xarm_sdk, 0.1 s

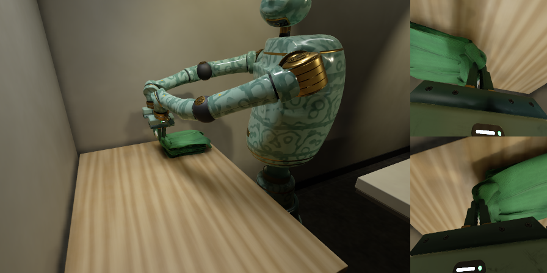R 603 -186 126, -2 4 -100, -89 -45 -1, 6. L 550 -85 125, 11 -20 -97, 89 45 0, 7. Base. Camera 305 884 560, 3 -92 -40, -100 -4 0
right.set_servo_cartesian([602.7, -186.2, 126.3, -179.7, 2.6, -63.2])
right.set_gripper_position(48)
left.set_servo_cartesian([549.5, -84.9, 125.2, 179.9, 13.3, 116.9])
left.set_gripper_position(56)
base.move(0.0, 0.0, 0.0)

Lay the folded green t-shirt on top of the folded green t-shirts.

right.set_servo_cartesian([601.0, -182.1, 126.7, -179.6, 2.6, -63.3])
right.set_gripper_position(32)
left.set_servo_cartesian([547.8, -80.9, 125.7, 179.9, 13.3, 116.9])
left.set_gripper_position(33)
base.move(1.1, -1.2, -0.1)
